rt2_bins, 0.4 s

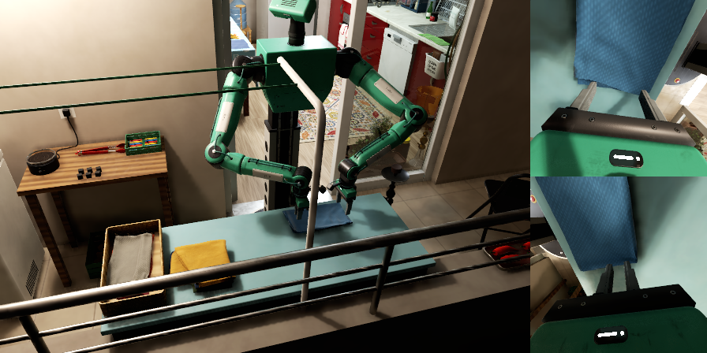R 526 -101 881, -7 0 -100, 100 -1 -7, 20. L 472 132 843, -2 0 -100, -100 -9 1, 80. Base. Camera 1773 -547 2013, -79 19 -58, 23 97 1

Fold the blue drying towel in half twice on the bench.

0 111 129 115 127 124 130 201 125 123 127 128 127 122 115 128 128 128
